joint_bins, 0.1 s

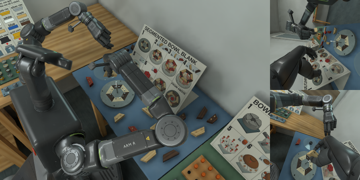R joints 120 29 -81 116 107 -55 25, 340 70 228, -7 17 -98, 33 93 14, 10, tips 15 29 124, 15 64 125, 6 45 63, -10 42 56, -22 42 51. L joints 97 74 -62 107 135 -66 -85, 449 230 236, 56 -36 -75, 35 92 -19, 44, tips 15 -17 124, 24 -76 125, 6 -76 125, -10 -40 66, -21 -39 60. Torso joints 206. Base. Camera 59 -530 931, 36 50 -79, 80 -59 -1

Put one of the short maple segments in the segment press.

125 132 132 124 135 128 128 0 128 128 128 128 128 128 128 128 128 128 128 128 128 128 128 125 129 131 133 132 136 119 118 128 128 128 128 128 128 128 128 128 128 128 128 128 128 128 128 128 128 128
